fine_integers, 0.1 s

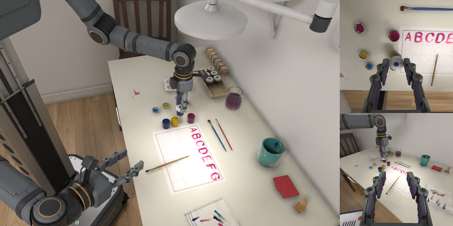R 527 -66 256, 15 96 -24, 99 -16 -3, 50. L 486 328 120, -1 -2 -100, 74 -67 0, 35. Camera 813 -366 838, -34 62 -71, 88 48 0
52733,-6564,25602,-15249,-12731,-11659,4986,48614,32780,12045,28573,12744,-270,3505

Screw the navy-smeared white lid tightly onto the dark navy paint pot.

52769,-6791,25815,-15203,-12699,-11677,4989,47410,36219,8028,28530,13307,-24,1963
